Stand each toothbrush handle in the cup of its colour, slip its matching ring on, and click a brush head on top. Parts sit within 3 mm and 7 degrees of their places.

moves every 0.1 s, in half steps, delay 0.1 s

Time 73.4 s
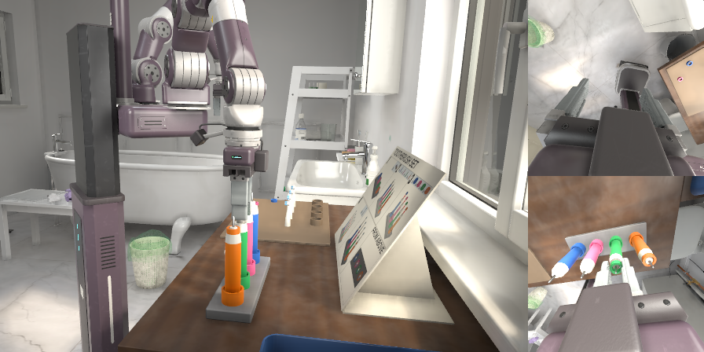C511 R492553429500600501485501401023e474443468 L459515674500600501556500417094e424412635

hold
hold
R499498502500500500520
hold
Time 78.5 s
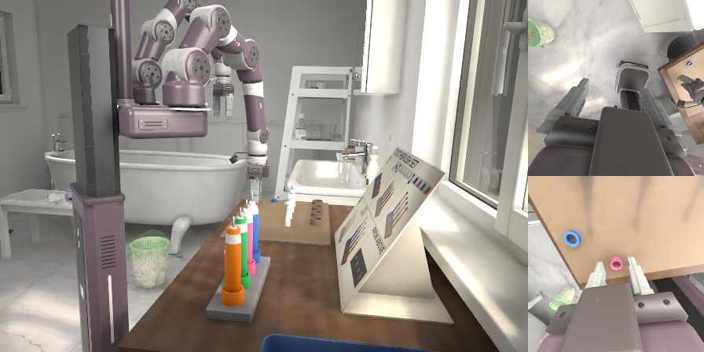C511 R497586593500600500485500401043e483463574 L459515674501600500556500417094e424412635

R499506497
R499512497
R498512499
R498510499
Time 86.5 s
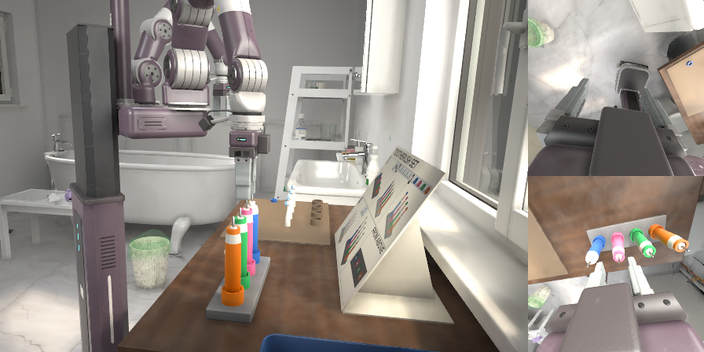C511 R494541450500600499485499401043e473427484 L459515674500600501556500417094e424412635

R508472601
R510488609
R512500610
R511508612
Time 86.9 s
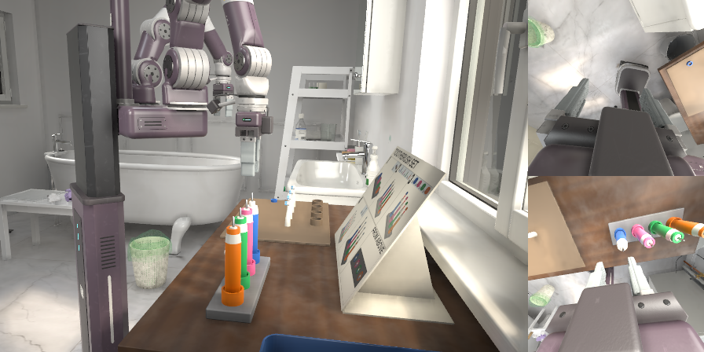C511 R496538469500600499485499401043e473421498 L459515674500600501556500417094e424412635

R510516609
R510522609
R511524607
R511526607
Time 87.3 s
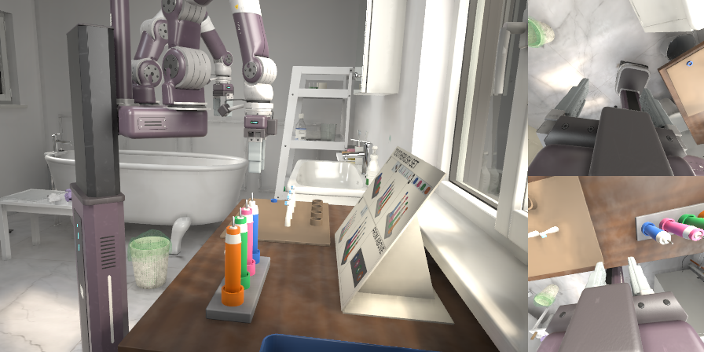C511 R499542493500600499485499401043e477421508 L459515674500600501556500417094e424412635

R509530606502500501500
R509534606
R510534604
R510534604
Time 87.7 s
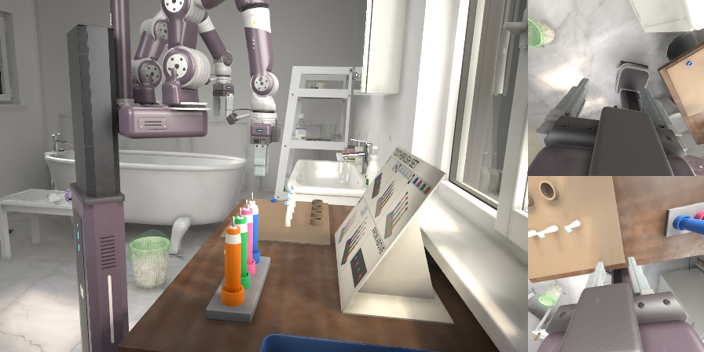C511 R502550518499600499485499401043e485425520 L459515674500600501556500417094e424412635

R511536607
R511536603
R511536603501500498500e516536578
R510536604e503540579 Le497502496
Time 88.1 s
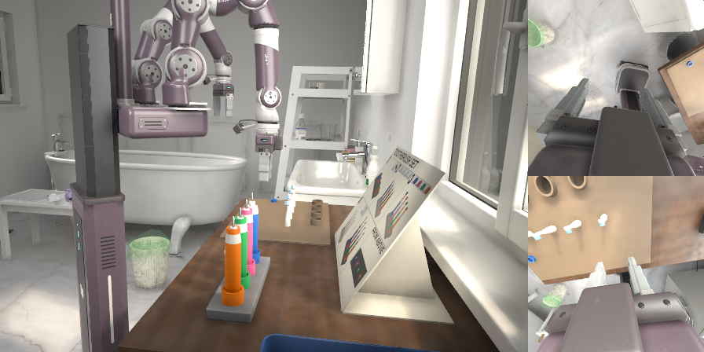C511 R505558540499600499485499401043e492432537 L459515674500600501556500417094e424412635

R510536604
R510536604
R511538607
R510538604
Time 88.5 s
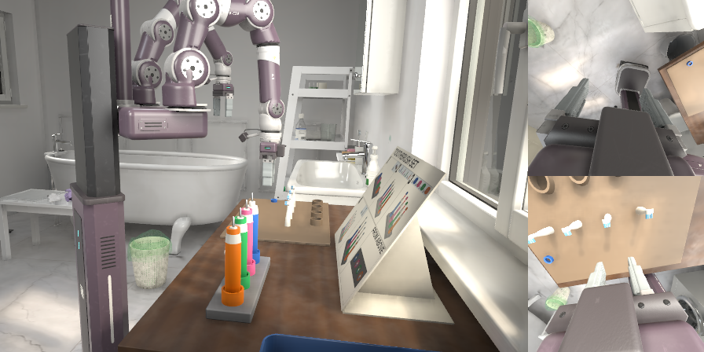C511 R508566563500600499485499401043e493441553 L459515674500600501556500417094e424412635

R510538604
R511538603
R511538603
R510540604
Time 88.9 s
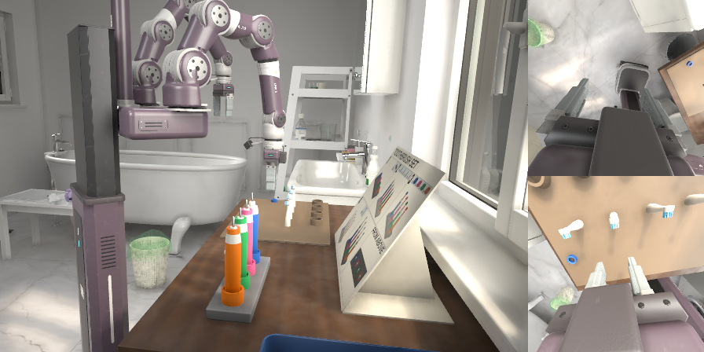C511 R511573582500600499485499401043e493452568 L459515674500600501556500417094e424412635

R509540597
R511538585
R508536563
R504534537
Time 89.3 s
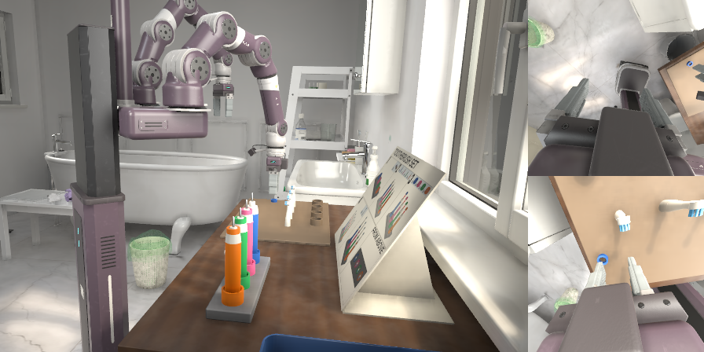C511 R513582603499600499485499401043e493464578 L459515674501600501555500417094e423412635

R501526516
hold
hold
hold
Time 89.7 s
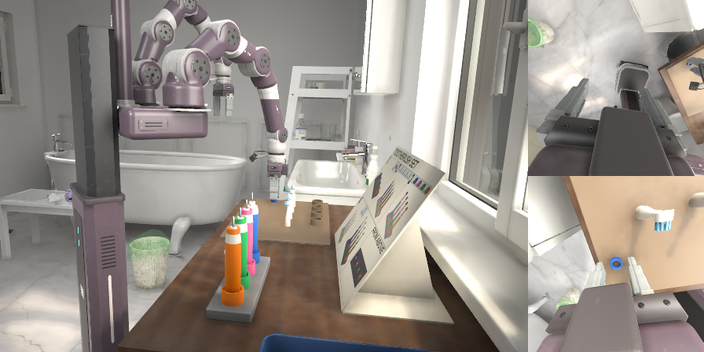C511 R514586605500600500485500401043e493468579 L459515674501600500556500417094e423412635

hold
hold
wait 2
R499506497
R499514497
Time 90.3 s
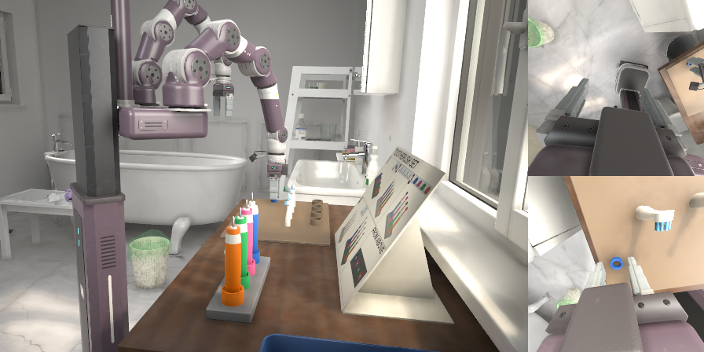C511 R514586605500600500485500401043e493468579 L459515674501600500556500417094e423412635

R499514497
R499510497
R499506497
hold
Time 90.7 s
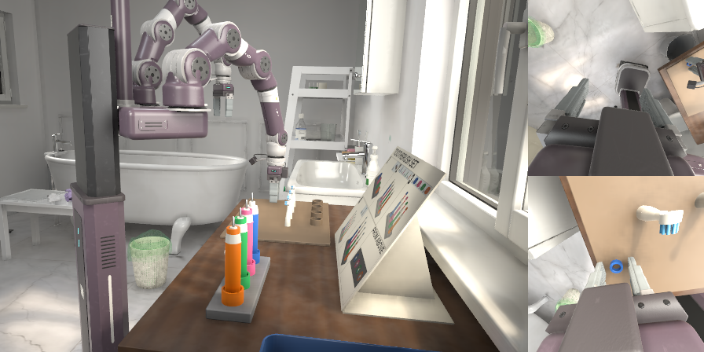C511 R514589605500600500485500401043e493471579 L459515674501600500556500417094e423412635

hold
R499498497500500500477
hold
hold
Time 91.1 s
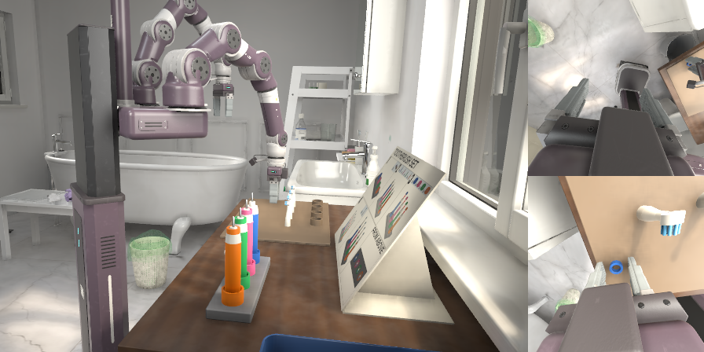C511 R514589605500600500485500401023e493471579 L459515674501600500556500417094e423412635

hold
hold
R500498500500500500496
hold
R499498497
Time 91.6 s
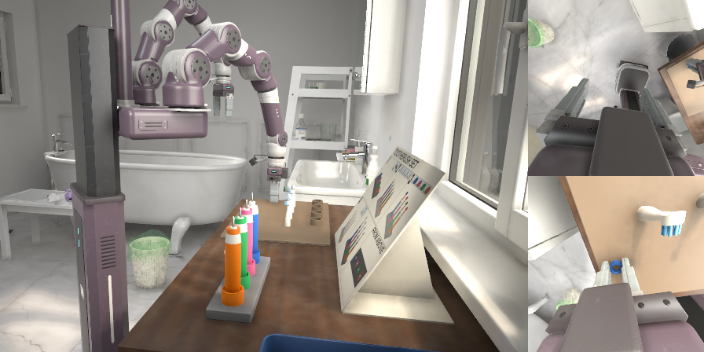C511 R514589605500600500485500401023e493471579 L459515674501600500556500417094e423412635

hold
R499496497
R500480496
R498462490
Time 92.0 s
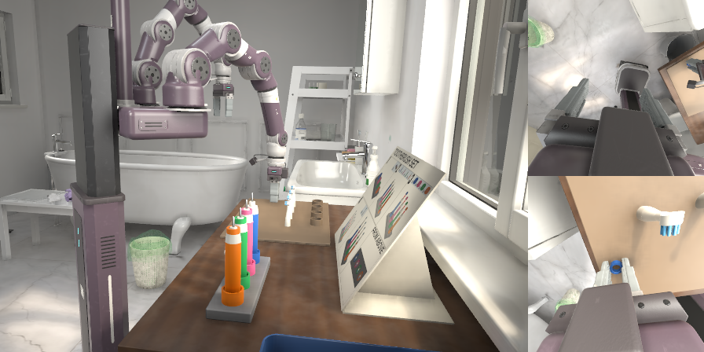C511 R514588605500600500485500401023e493469579 L459515674500600500556500417094e423412635

R495450469
R492450443
R489454420
R490458404
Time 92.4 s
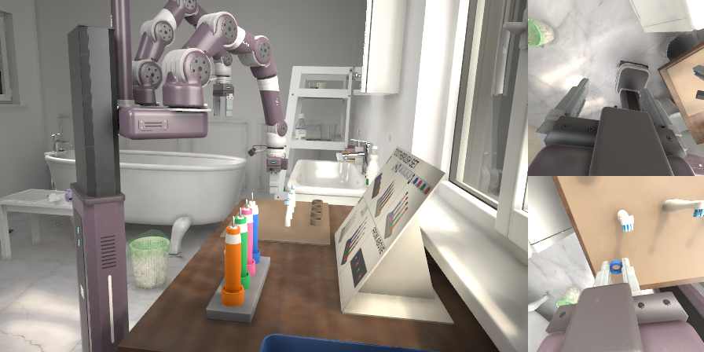C511 R512577594500600501485501401023e493457573 L459515674501600500556500417094e423412635

R490464396
R489468393
R486468394
R486468394
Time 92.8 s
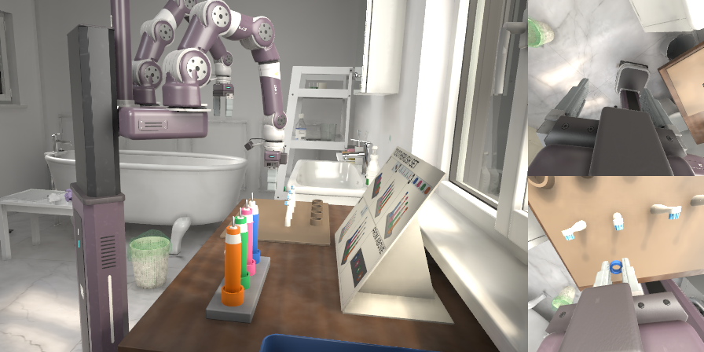C511 R510569570500600501485501401023e494446559 L459515674500600500556500417094e424412635

R488470395
R488472395
R488470395
R487470397e492468423
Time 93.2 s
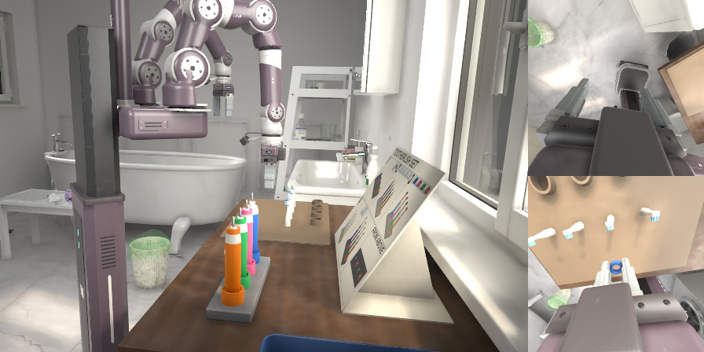C511 R507563547500600500485500401023e495438544 L459515674500600500556500417094e424412635

R487470397e486470418
R488470395e480472415
R490470396e476474420
R490470396e471476422
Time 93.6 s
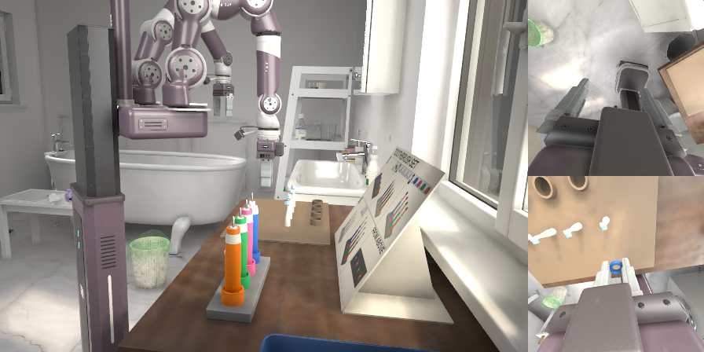C511 R505558528500600500485500401023e492432527 L459515674501600500556500417094e424412635

R490468396500500500500e470476424 Le502500501
R489470397
R489470393
R489472393
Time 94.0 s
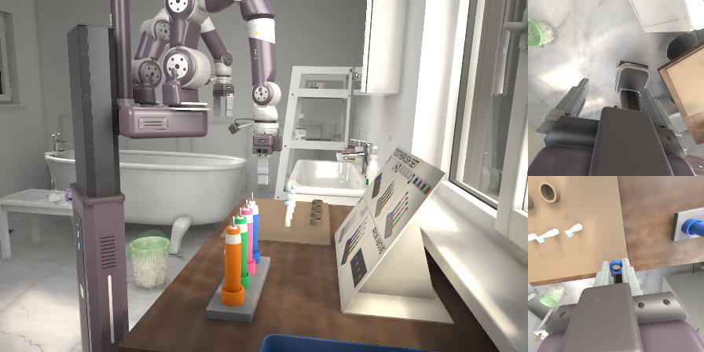C511 R502551506501600501485501401023e485427511 L459515674501600500556500417094e424412635

R490472391
R489474393
R487474392
R489476393
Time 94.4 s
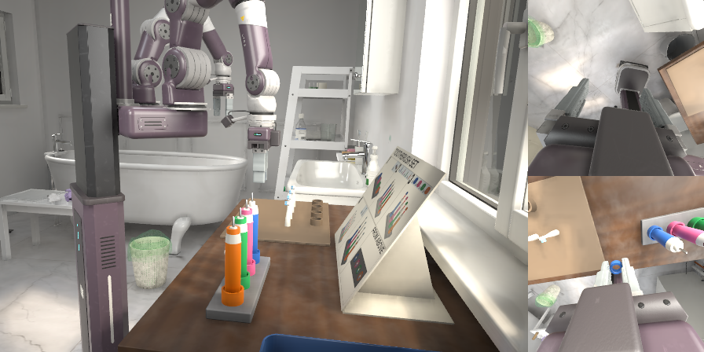C511 R500545480501600501485501401023e479425500 L459515674501600500556500417094e424412635

R488478395
R488480399
R491488416
R492498437
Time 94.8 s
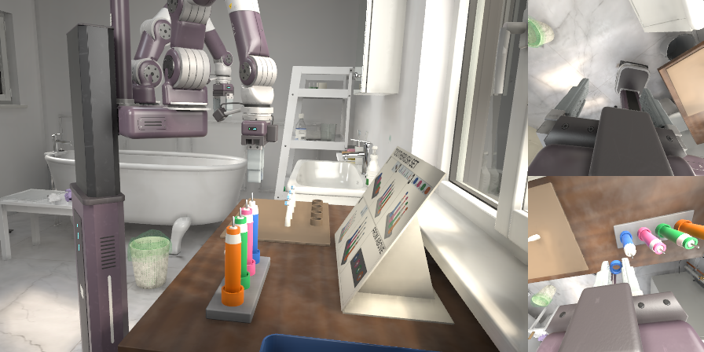C511 R497542461500600500485500401023e475425490 L459515674501600501556500417094e424412635

R495512464500500500500
R497520488
R499514497
hold
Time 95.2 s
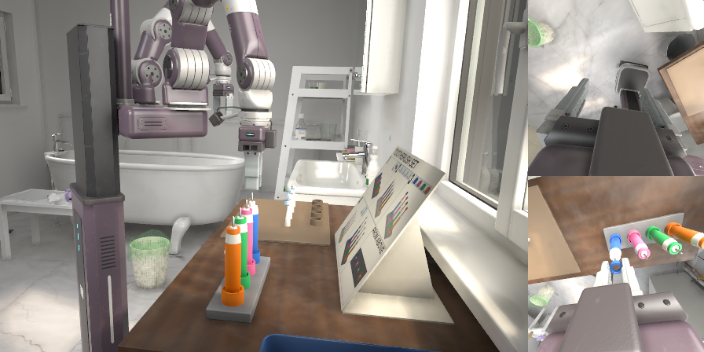C511 R497545458500600500485500401023e476428486 L459515674500600501556500417094e424412635

hold
hold
hold
R499514502
R498528504
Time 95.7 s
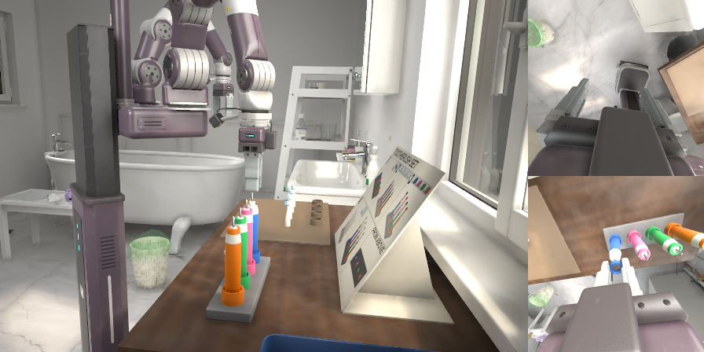C511 R497546458500600500485500401023e476429486 L459515674501600501556500417094e424412635

R497530501
R497526501
R497522501
R497520501
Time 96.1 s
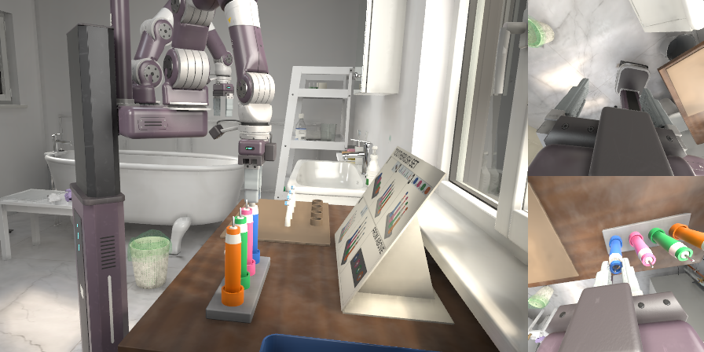C511 R497553458500600500485500401023e478434483 L459515674500600501556500417094e424412635

hold
R499502502
hold
hold
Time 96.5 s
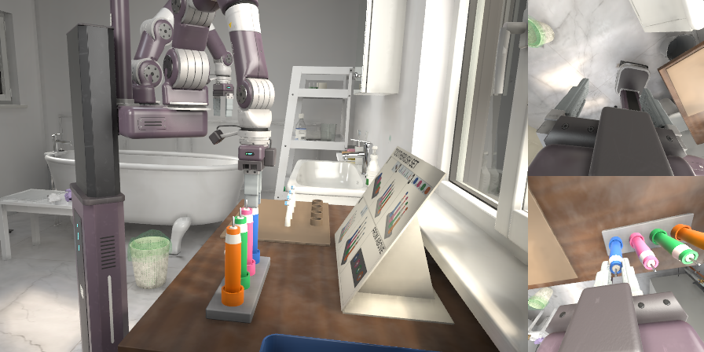C511 R497554458500600500485500401023e479435483 L459515674500600501556500417094e424412635

hold
hold
R497498501
hold
hold
R497500501500500500520
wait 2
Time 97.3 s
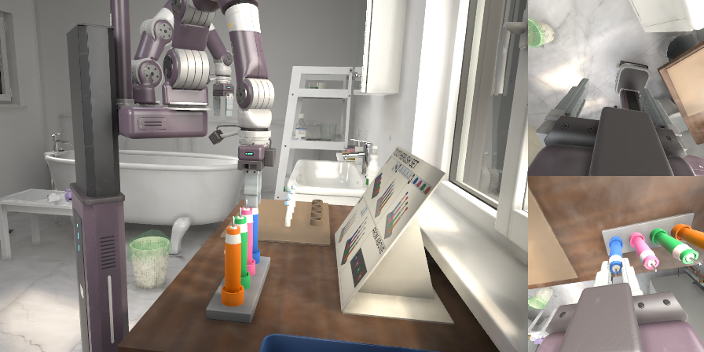C511 R497554458500600500485500401043e479435483 L459515674500600501556500417094e424412635

hold
R495498502
R479496508
R462494515
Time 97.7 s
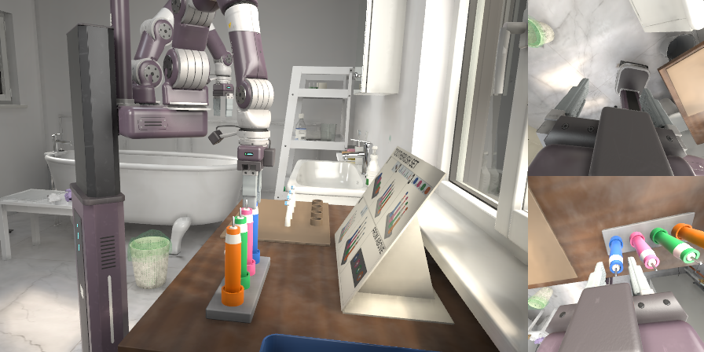C511 R494554459500600500485500401043e478434483 L459515674500600501556500417094e424412635

R458494533
R465496554
R485500575
R503506592
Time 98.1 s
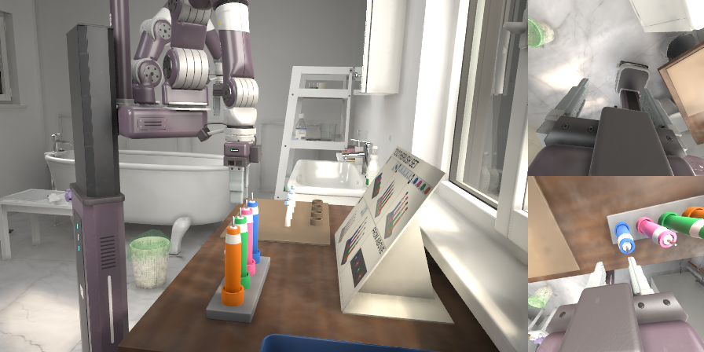C511 R489554472500600500485500401043e475431488 L459515674501600501556500417094e424412635

R522508599
R535510599500500500500
R542510597
R547510593
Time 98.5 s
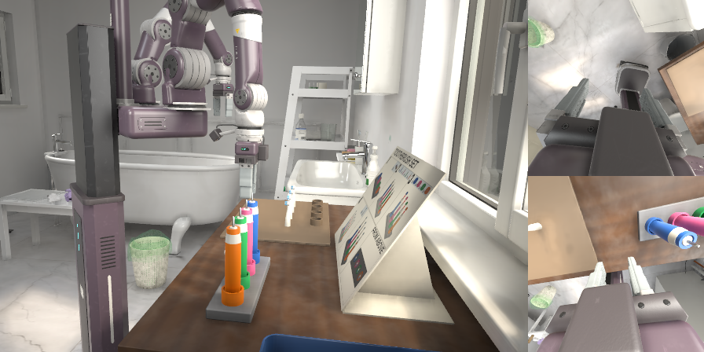C511 R496556491500600499485499401043e484431499 L459515674500600501556500417094e424412635

R551510593e545512568
R555512590e539514572
R557512589500498500500e531518574 Le498500499
R557512589
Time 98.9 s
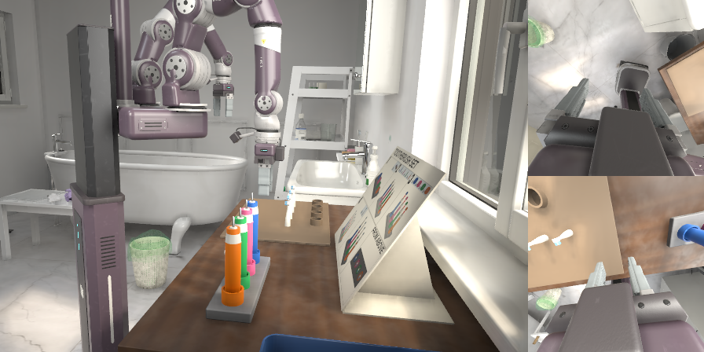C511 R507559511499600499486499401043e494434514 L459515674500600501556500417094e424412635

R557514589
R554520587
R548524576
R540526561
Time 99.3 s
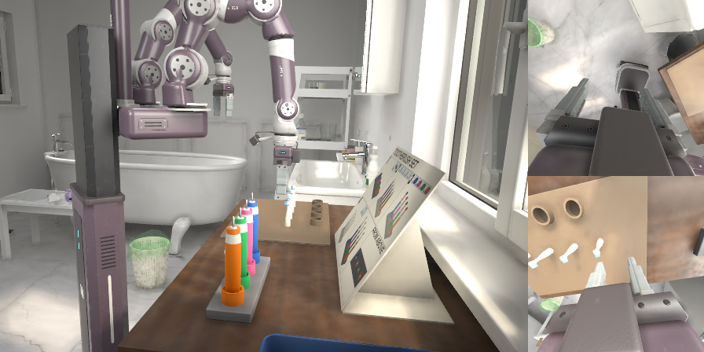C511 R520564530499600499486499401043e501439528 L459515674500600501555500417094e424412635

R524528538
R509528518
R502518505
hold
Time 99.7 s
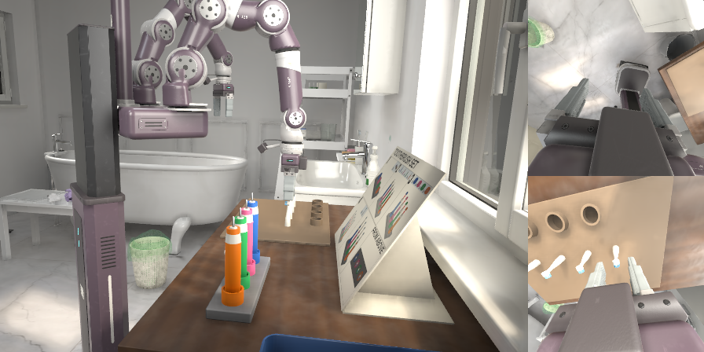C511 R522569534500600500486500401043e504445531 L459515674500600501556500417094e424412635

R500498500
hold
R500502500
R498518499
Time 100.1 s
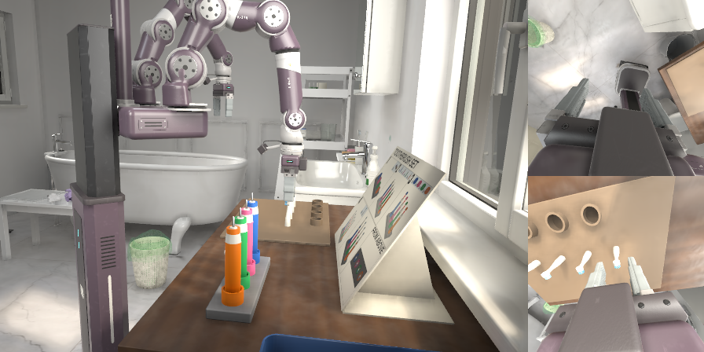C511 R523569534500600500486500401043e505445531 L459515674500600501556500417094e424412635

R496538498
R496556498
R498564499
R498556499
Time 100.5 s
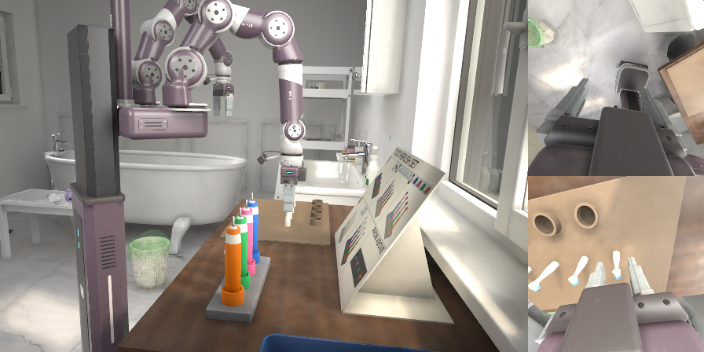C511 R523581534500600500486500401043e509455532 L459515674501600501556500417094e424412635

R498542499
R498528499
R497516501e496520500 Le504500502
R497508501
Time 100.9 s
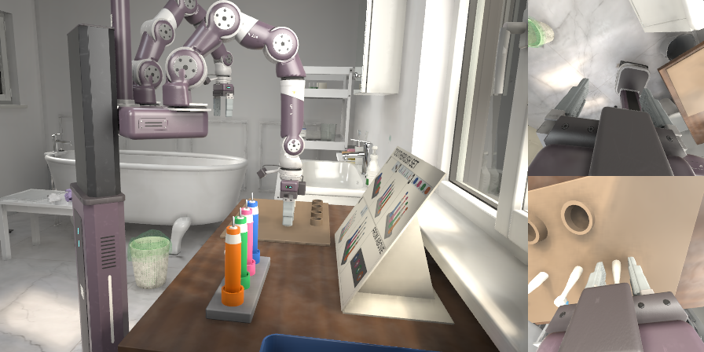C511 R523588534500600500486500401043e510462532 L459515674500600501556500417094e424412635

hold
hold
R498498499500500500460
R498498499500500500460
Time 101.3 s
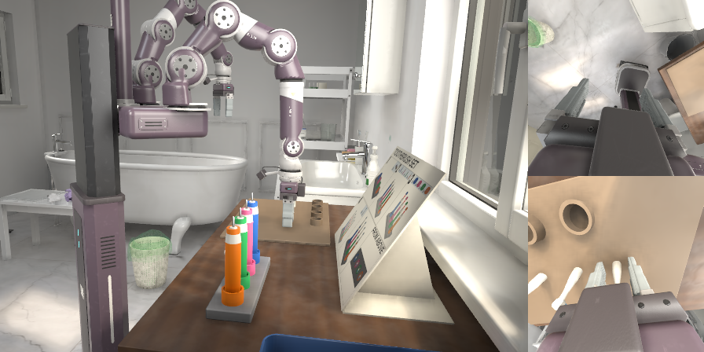C511 R522588534500600500486500401043e510463532 L459515674500600501556500417094e424412635

R498498499500500500460
R498498499500500500485
hold
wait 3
R498474499
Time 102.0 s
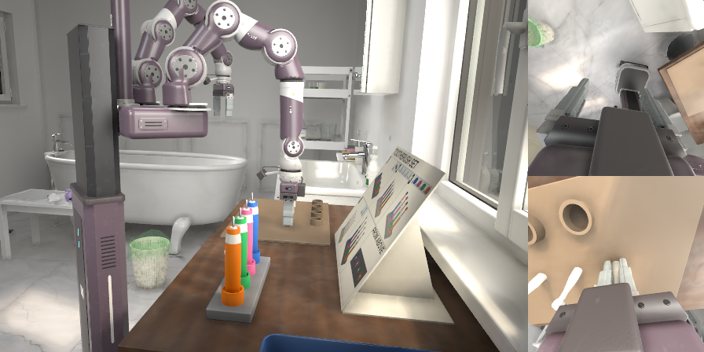C511 R522588534500600500486500401015e510463532 L459515674500600501556500417094e424412635

R498452495
R496442480
R494438462
R490438438
